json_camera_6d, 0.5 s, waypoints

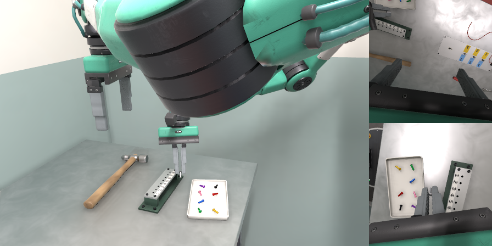R -12 131 817, 5 100 0, -100 5 0, 7. L -141 -19 589, 3 94 35, -20 35 -92, 110. Camera 505, -3 -94 -35
{"right": {"position": [-0.012, 0.131, 0.817], "rotation": [-0.003, -0.004, -1.000, -0.999, 0.048, 0.003], "gripper": 0.007}, "left": {"position": [-0.141, -0.019, 0.589], "rotation": [0.979, 0.039, -0.199, -0.199, 0.347, -0.916], "gripper": 0.110}}

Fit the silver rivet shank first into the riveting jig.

{"right": {"position": [-0.066, 0.140, 0.845], "rotation": [0.306, 0.303, -0.902, -0.950, 0.160, -0.268], "gripper": 0.000}, "left": {"position": [-0.141, -0.019, 0.589], "rotation": [0.979, 0.039, -0.198, -0.199, 0.348, -0.916], "gripper": 0.110}}
